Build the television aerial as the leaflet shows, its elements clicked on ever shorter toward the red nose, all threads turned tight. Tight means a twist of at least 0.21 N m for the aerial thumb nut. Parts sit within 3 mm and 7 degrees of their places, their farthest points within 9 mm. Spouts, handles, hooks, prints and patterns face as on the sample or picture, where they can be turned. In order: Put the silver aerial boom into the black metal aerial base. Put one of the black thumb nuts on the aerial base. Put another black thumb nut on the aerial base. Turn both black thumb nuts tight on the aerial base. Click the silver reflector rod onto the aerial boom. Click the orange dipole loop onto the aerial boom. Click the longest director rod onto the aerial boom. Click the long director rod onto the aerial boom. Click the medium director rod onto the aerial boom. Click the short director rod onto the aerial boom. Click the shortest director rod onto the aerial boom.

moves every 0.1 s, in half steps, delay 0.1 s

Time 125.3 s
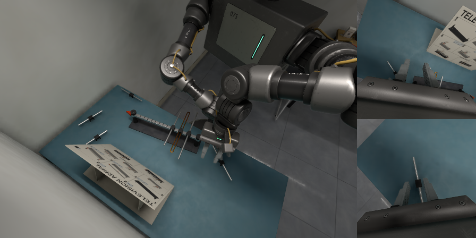C556 R572699327522582447407500462035e501623391 L537642304487594468406500535034e581543291

hold
hold
hold
R504518495e508524509
R505540490e516542518
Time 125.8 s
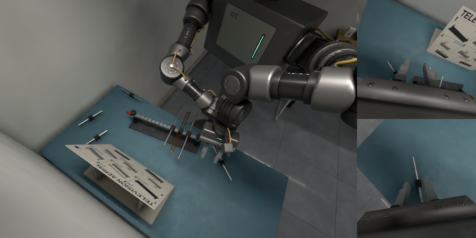C556 R571700327522582447407500462035e501623391 L537642304487594468406500535034e581543291

R505554490e522546519
R503550493e519540519
R502540499e514536517
R500528500e508530516
R498514501
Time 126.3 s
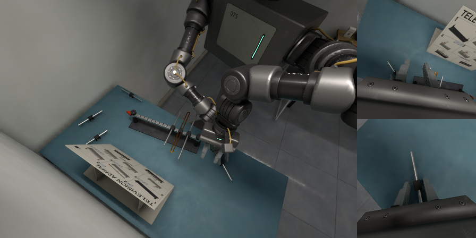C556 R572712325522582447407500462035e506634396 L537642304487594468406500535034e581543291

hold
R500500500
hold
hold
R500498500500500500466
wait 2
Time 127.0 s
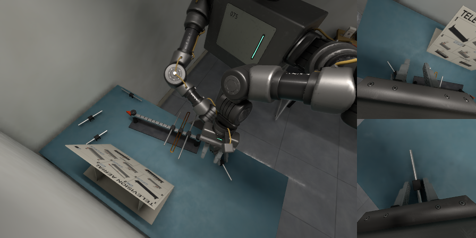C556 R572712325522582447407500462030e506635396 L537642304487594468406500535034e581543291

hold
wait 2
R498488501
R497464502
R493432504500504500500
R489406505500510500500
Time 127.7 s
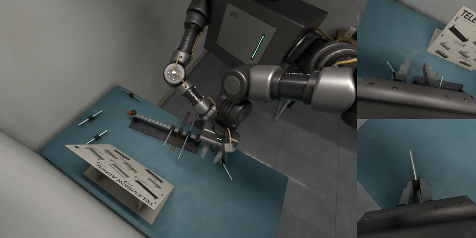C556 R572709325522582447407500462018e505634396 L537642304487594468406500535034e581543291

R481392508500516500500
R473390513500522500500
R455402522500526500500
R431424533501528502500
R411448543501528502500
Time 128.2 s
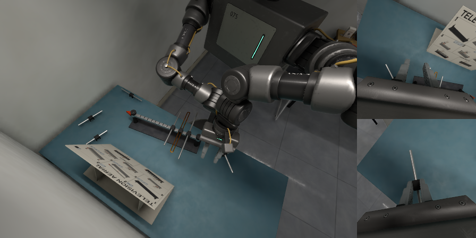C556 R565682329513582444402501478018e496625394 L537642304487594468406499535034e581543291

R400472551501526502500e434458516
R395490554500526500500e424438519
R393500555502526499500e426430522
R393502555503526501500e431436526
R393502555503526501500e435434528
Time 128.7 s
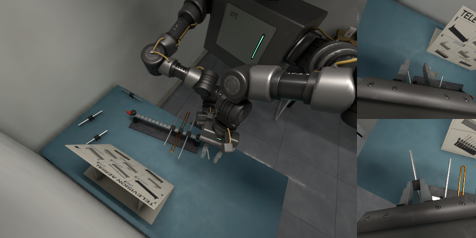C556 R540677342500582442400501501018e478612400 L536642304488594468406500535034e581543291

R394502557501528502500e439448535
R394502557500528500500e439468549
R394504557500526500500
R392512558500526500500
R399522554501524502500
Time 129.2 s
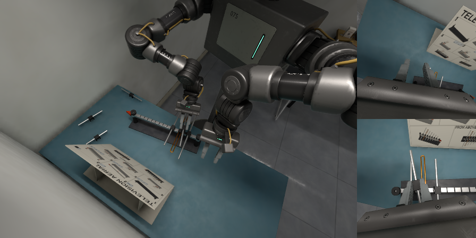C556 R513678357487582444403501523018e463604414 L537642304487594468406500535034e581543291

R412538548501520502500e451538594
R433544536500514500500e461546594
R457540526e476544580
R479526511
R492512505
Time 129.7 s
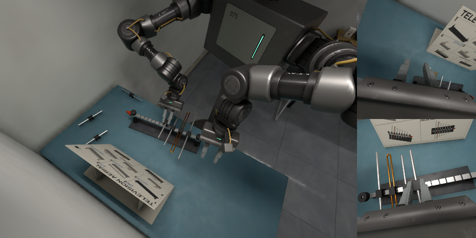C556 R496686366480582446407500536018e455612432 L536642304487594468406500535034e581543291

hold
hold
R502500499
hold
hold
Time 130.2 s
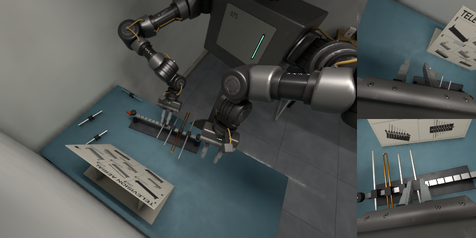C556 R495687366480582446407500536018e454614435 L537642304487594468406500535034e581543291

R500502500
R502506499
R502510499
R503512501
R501512502
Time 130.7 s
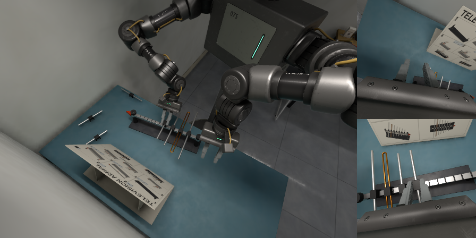C556 R496689366480582446407500536018e455615436 L537642304487594468406500535034e581543291

R498512501
R498512501
R500512500
R500512500
R501512502
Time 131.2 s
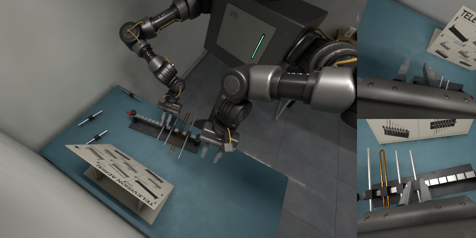C556 R495692366480582446407500536018e455617437 L536642304487594468406500535034e581543291

R502512503
R502518503
R502522503
R503526505
R503530505
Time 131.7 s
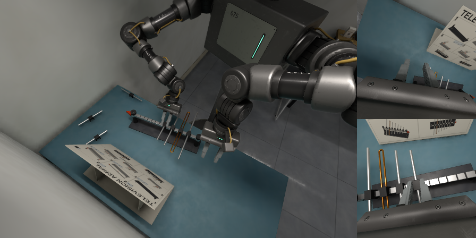C556 R495693366479581445407500536018e455618439 L537642304487594468406499535034e581543291

R503536505
R496502498500500500500 L496502498
R500502500502500499500
hold
hold
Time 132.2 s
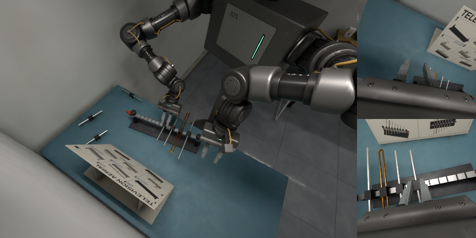C556 R495693366480582446407500536018e455619438 L536643303488594468406500535034e581543291

hold
hold
R501500502502498499500
R503498501
R503496501
